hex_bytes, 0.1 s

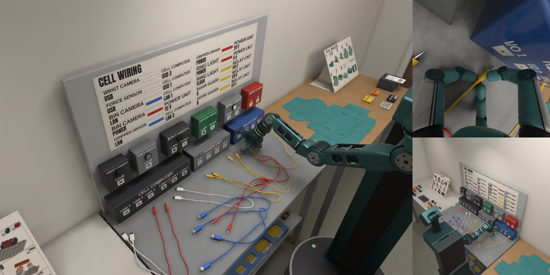R 226 969 1202, -17 83 53, 69 -28 66, 21, tips 0 -19 136, 17 10 137, -16 9 136. Base. Camera 976, 1 61 79, 100 -1 0

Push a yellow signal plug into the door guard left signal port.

8008008008058077F5DC280080C7FF800800800800800800800800800
